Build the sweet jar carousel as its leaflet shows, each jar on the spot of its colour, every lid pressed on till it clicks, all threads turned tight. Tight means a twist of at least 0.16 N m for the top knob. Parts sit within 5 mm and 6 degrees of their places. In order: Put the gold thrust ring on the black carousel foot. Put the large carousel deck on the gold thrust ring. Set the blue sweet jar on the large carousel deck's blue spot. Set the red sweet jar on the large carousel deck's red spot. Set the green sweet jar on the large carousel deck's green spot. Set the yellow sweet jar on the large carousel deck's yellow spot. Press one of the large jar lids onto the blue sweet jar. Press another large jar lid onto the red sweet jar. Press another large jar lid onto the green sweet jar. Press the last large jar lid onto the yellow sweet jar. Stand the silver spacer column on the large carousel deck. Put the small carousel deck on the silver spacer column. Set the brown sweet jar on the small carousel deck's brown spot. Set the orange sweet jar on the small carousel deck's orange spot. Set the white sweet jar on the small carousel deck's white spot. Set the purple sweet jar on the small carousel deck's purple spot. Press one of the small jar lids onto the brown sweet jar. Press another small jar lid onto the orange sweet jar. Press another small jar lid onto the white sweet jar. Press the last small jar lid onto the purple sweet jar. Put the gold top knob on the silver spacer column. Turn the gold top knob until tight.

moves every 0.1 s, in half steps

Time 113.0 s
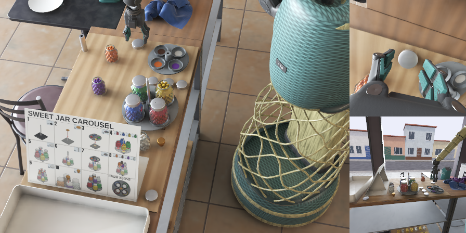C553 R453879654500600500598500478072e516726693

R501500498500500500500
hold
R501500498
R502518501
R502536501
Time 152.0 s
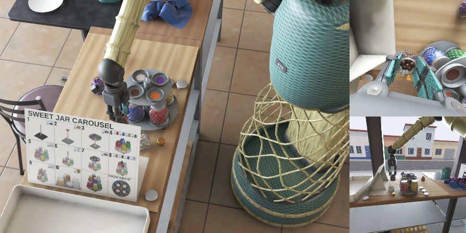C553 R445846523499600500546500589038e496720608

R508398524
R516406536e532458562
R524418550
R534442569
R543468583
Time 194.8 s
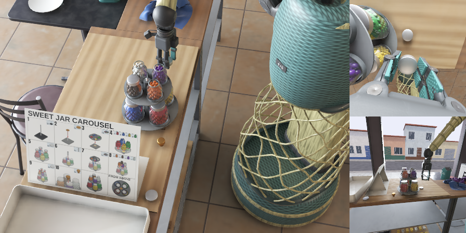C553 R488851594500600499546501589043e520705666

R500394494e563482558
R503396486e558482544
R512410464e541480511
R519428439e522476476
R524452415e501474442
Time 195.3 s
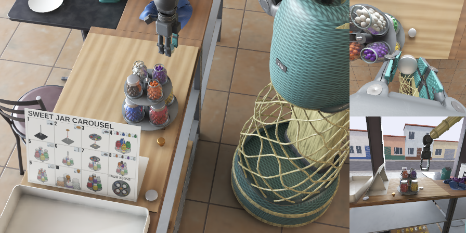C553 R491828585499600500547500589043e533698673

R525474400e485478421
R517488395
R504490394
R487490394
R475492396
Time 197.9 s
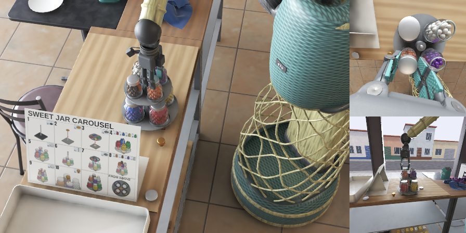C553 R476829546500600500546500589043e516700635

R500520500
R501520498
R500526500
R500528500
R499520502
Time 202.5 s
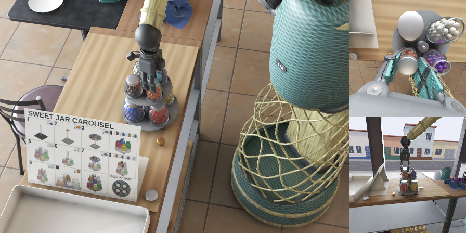C553 R476833545501600500546500589043e513701633

R500482500
R500486500
hold
hold
R500506500
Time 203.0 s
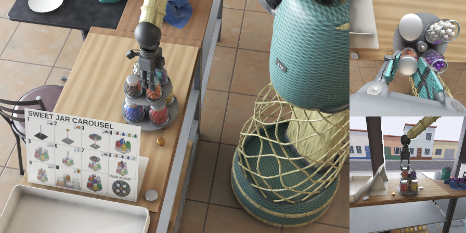C553 R476831546500600500546500589043e514701634

R502512501500500500514
R503510499
hold
hold
R502496501
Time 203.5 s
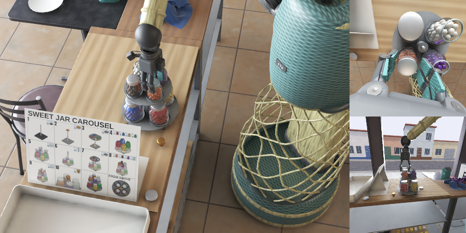C553 R476833546500600500546500589057e514701633

R502474507500502500500
R504452517500508500500
R514454546500520500500
R523474573500530500500
R521494585500534500500
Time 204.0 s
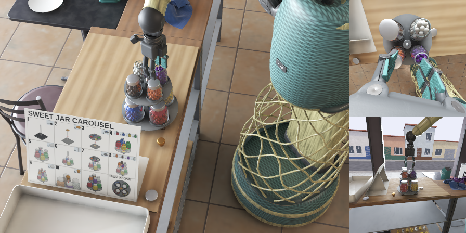C553 R479824557500600500561500580057e522696643

R516506586500536500503
R508512585501538498500
R499512585503538499500
R487510585502538501500
R475512582502538501500e521498534
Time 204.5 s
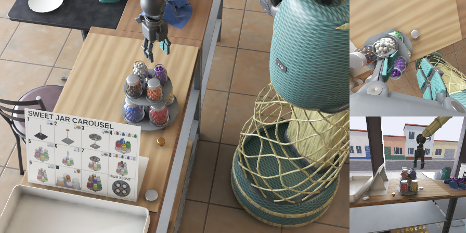C553 R479827580500600499584501554060e533692654

R467522581503536499500e507504526
R462538577503534499500
R466564560502528501500
R478588541502520501500
R488602521502510501500
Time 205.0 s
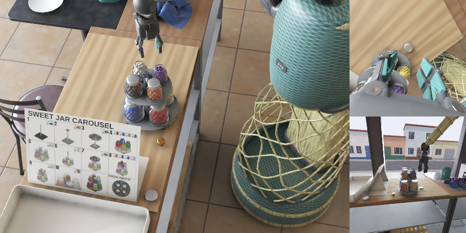C553 R471843597501600500595500531060e528695656

R495608507
R500610500
R501606498
R501598498
R503586499
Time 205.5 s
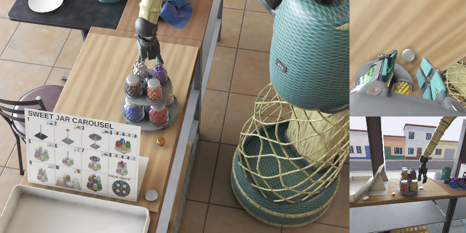C553 R471871597501600500595499530060e510705640

R503564499
R501540498
R501520498
R502508501
R502504501
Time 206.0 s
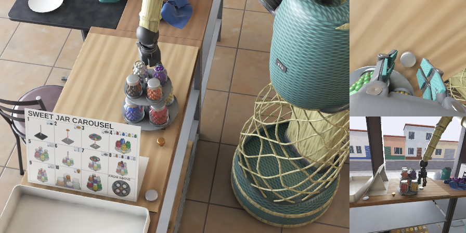C553 R471879597500600500595500530060e503711632

hold
hold
hold
R501518498
R503538499
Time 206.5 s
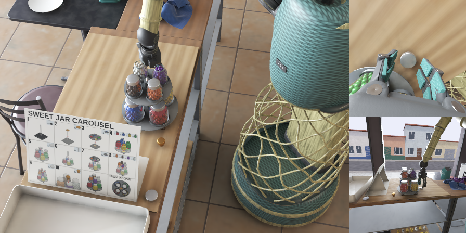C553 R471882597500600500595500530060e502712631

R501542498
R501532498
R502516501
hold
R500500500
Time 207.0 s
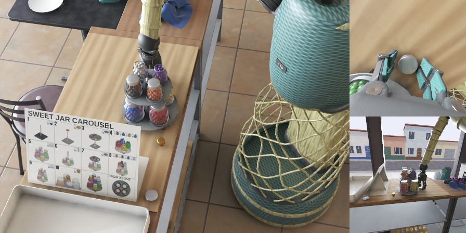C553 R471888597500600500595500531060e498716625

R500500500500502500469
hold
hold
hold
R501496498
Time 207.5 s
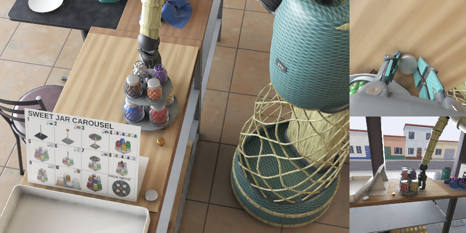C553 R471888597500600500595500530044e498716625

R501474498
R500446500e532468546
R500420500e547456567
R502406501
R503398499
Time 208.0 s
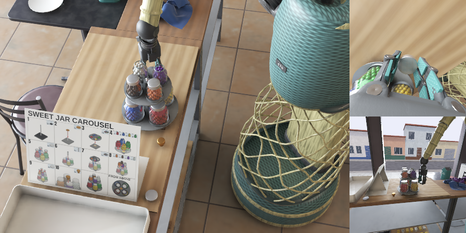C553 R471869597500600500595500530044e508707637

R501398498
R501398498
R501398498
R498398493
R498398484
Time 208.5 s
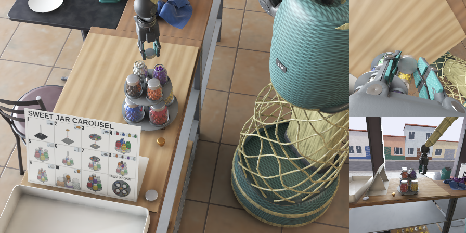C553 R471842596500600500595500530044e526696653

R496406466
R492418448e525484503
R487434427e506490479
R486448413e493492457
R484462406e485496443
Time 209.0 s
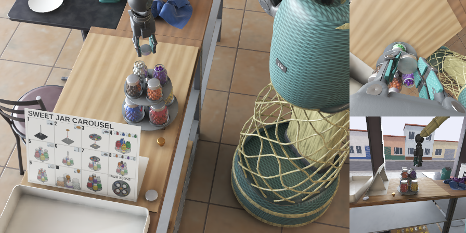C553 R468823579500600501596500530044e532691651

R483472404e481498439
R485482411e478502440
R488490425e481504448
R493508452e483506466
R497520480e486506482
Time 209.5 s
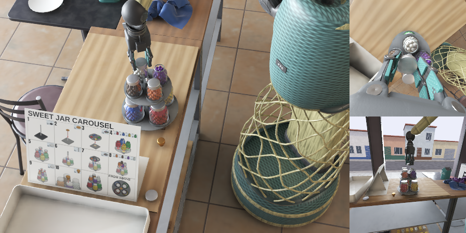C553 R465821560500600501596500530044e527692636

R498516495e490504494
R500508500e496502499
R501502498
hold
hold
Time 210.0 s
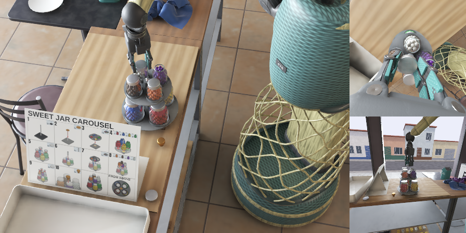C553 R465823560500600500596500530044e526692634

hold
hold
R495506524
R487512544
R486512548
R489510539
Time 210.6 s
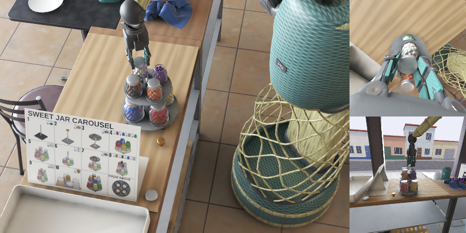C553 R463825567500600500595500530044e525694639

R497514520
R500518504
R501520498
R500520500
R500520500
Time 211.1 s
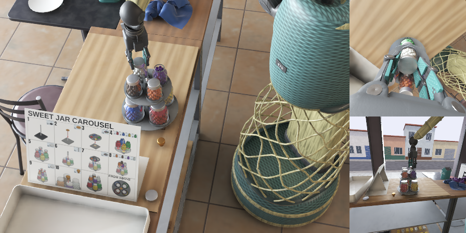C553 R462829570500600500595500530044e523695639

R500520500
R500522500
R501518498
R501516498
hold
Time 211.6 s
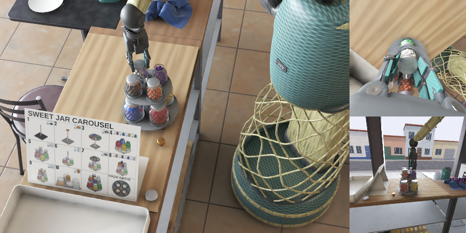C553 R462832570500600500595500530044e522696638

R501514498500500500500
hold
hold
R501504498
R501496498
R501490498
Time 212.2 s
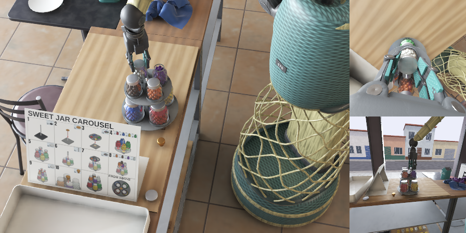C553 R462832570500600501595500530044e522695638

R501486498
R500488500
R500494500
hold
hold
hold
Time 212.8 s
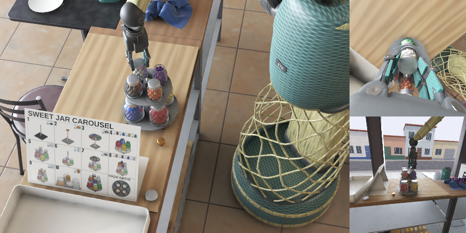C553 R462830570500600500595500530044e523695639

R501506498
R500512500500500500513
R500510500
hold
hold
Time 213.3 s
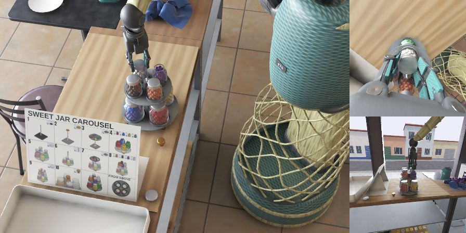C553 R462832570500600500595500530044e522695638

hold
hold
hold
hold
R501494498
R502472494500498500500
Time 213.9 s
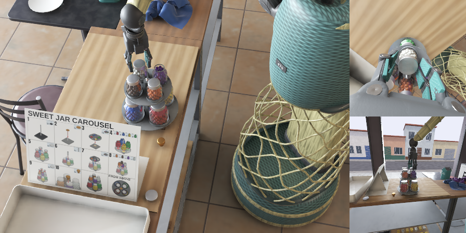C553 R462832570500600500595500530057e522695638

R507448488500496500500
R521440463502490501500
R533448436502482501500
R541476415504476501500
R544502408504474501500
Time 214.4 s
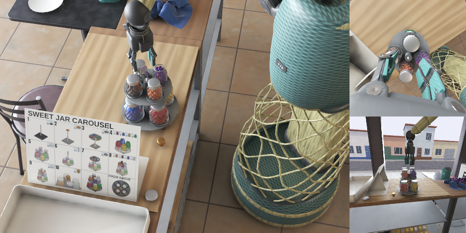C553 R469820557499600502591500542057e528691634

R547518406502474501500
R547520405502474501503
R544520403502472501503
R538518401502472501500
R528520399501472503500
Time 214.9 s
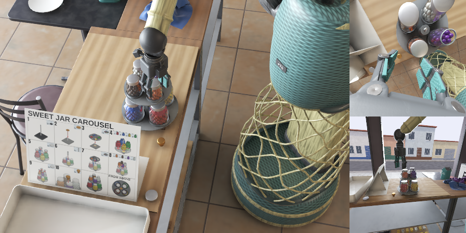C553 R480825531497600504578500563060e525693613

R522520399501472503500
R516520397501472503500
R508520394501472503500
R500520395500470504500
R493520396500472504500e474544428
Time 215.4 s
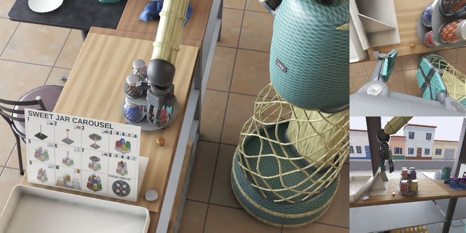C553 R483830503493600506558499582060e521700591

R484520397500472504500e471548429
R479520398501472503500
R475522398499474504500
R474528400499474504500
R476542407499476504500
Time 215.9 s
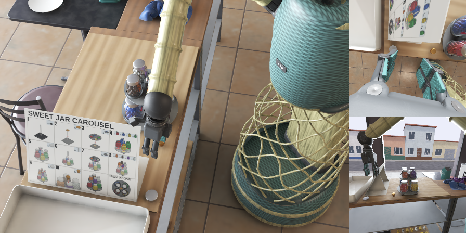C553 R478836476489599505536499593060e514715571

R478560419500478504500
R482578435499482504500
R488592453499488504500
R490600475499494504500
R495604490
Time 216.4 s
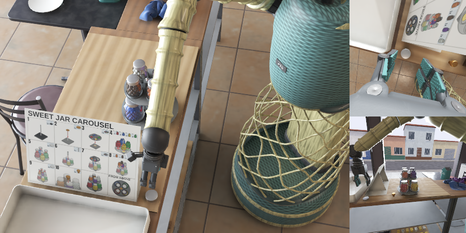C553 R474857460487599504522499598060e510733554

R496596499497498501500
R497584501
R499562504
R499540502e493524491
R499520502e494512500
